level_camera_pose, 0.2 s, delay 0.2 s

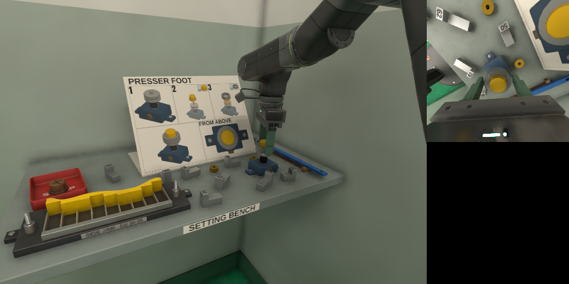R 164 248 655, 0 100 0, -5 0 100, 64. Camera 331, 1 34 94, 100 -3 0
R541562414500600500495500600064

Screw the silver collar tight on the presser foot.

R541562414500600500418500558064
